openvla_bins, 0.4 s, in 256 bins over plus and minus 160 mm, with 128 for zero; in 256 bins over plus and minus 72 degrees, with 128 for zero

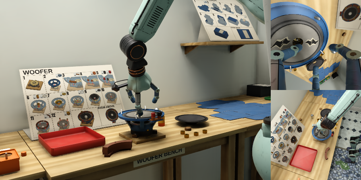R 29 54 1069, 15 78 61, 19 -63 76, 78, tips 0 -47 146, 41 23 146, -41 23 146. Base. Camera 321, -3 -99 -14

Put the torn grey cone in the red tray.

130 138 132 128 128 128 141 128 128 128 128 128 128 128 128 128 128 128 128
